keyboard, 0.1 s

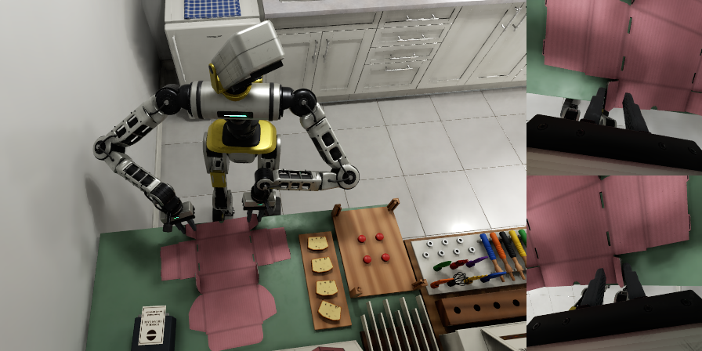R -264 1205 447, 26 94 -23, -95 21 -23, 30. L -21 1205 491, -17 94 -30, -97 -21 -11, 30. Base. Camera 1266, 1 87 49, 100 -1 0

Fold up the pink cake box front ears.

R> d12 r3 w2 q1 l3 x1 L> a13 r3 s2 j3 x1
